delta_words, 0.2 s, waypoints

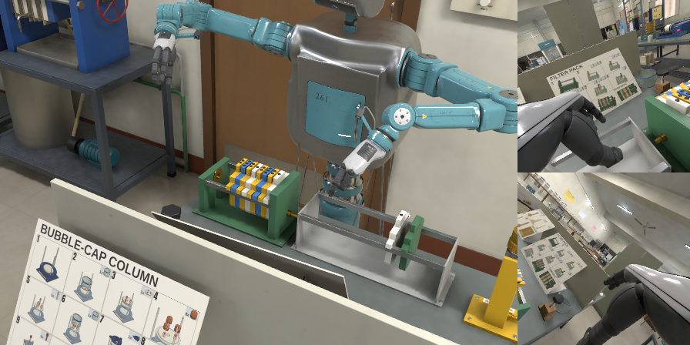R -243 609 1439, -3 88 -48, -7 -48 -87, 96, tips 15 -12 123, 21 106 124, 4 106 125. L 216 768 1168, -36 92 14, 51 7 86, 35, tips 16 -12 124, 15 -81 126, 7 -44 74. Base. Camera 961, 1 53 85, 100 -2 0

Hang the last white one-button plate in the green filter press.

R right 0 tipaway 0i500500500m500500500 L right 90 down 1 near 56 tipnear 1 tipright 1 open 1t501501500i500500500m500500500 B500500500
